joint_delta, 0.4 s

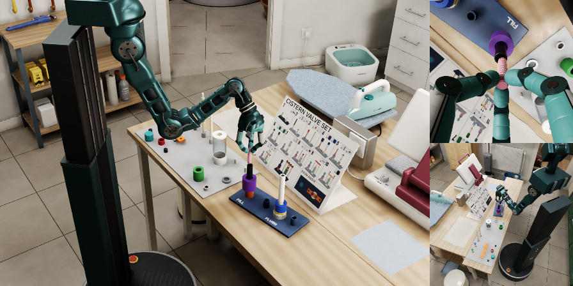R joints -19 14 112 -29 -96 -143, 472 80 240, 0 0 -100, -88 48 0, 8, tips 0 -11 152, 11 7 152, -11 7 152. Torso joints 836. Base. Camera 620 -1556 1431, -14 80 -58, 99 16 -1

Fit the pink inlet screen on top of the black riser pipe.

R500496492500513507492t500509495i486493492m514493492 B500500500
